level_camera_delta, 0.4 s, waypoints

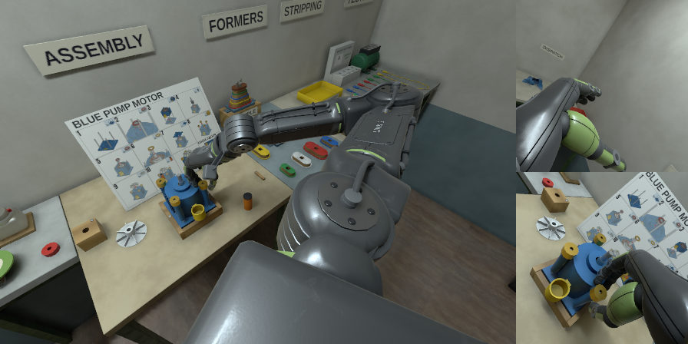R -149 461 410, -6 100 3, -93 -7 37, 26, tips 15 26 124, 24 67 126, 6 67 126, -10 41 62, -22 40 56. L -516 9 -209, -75 16 64, 66 29 69, 96, tips 15 12 123, 21 -106 124, 4 -106 125, -13 -107 122, -28 -104 102. Base. Head -65 45. Camera 1421, 0 71 70, 100 0 0

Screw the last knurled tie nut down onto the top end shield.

R500500502499439501501t500500500i500499500m500499500r500500502l501499503 L499501500 B500500500
